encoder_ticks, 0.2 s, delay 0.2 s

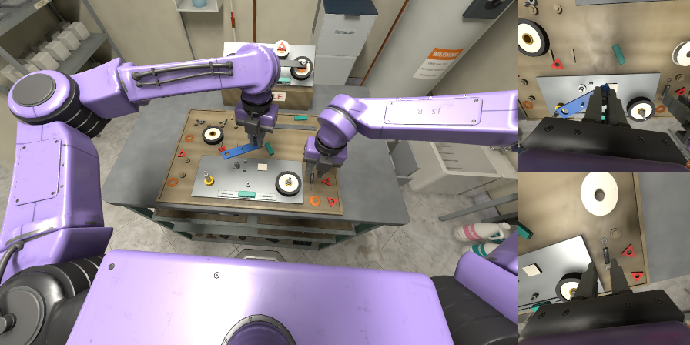R joints 129 42 52 125 87 80 54, 396 -140 66, -1 0 -100, -12 -99 0, 25. L joints 104 26 87 101 -41 -111 -82, 450 35 125, 0 1 -100, -22 -97 -1, 13. Torso joints 727. Base. Head 4 61. Camera 116 4 545, 48 3 -88, 7 -100 0
3518,2528,2640,3469,3038,2954,2657,25,3228,2346,3035,3203,1579,783,1116,13,727,0,0,2048,2094,2743

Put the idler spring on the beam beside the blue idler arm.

3511,2534,2626,3469,3024,2943,2683,25,3125,2321,3077,3254,1486,786,888,0,726,0,0,2048,2094,2742
